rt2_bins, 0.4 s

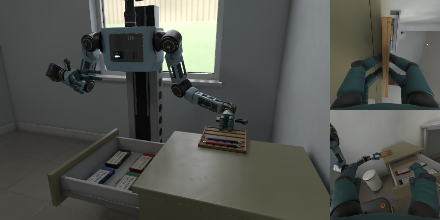R 335 -76 200, 8 98 -16, 94 -12 -32, 112, tips 19 -66 131, 19 66 131, -19 66 131, -19 -66 131. L 286 543 12, 99 0 -12, 12 0 99, 1, tips 19 9 130, 19 -8 131, -19 -9 130, -19 9 130. Camera 1200 589 377, -90 -31 -29, -32 95 0

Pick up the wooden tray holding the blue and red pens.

0 128 128 128 128 128 128 0 128 128 128 128 128 128 128 128 128 128 128 128 128 128 151 129 111 128 255 128 128 128 128 128 128 128 128 129 128 128 128
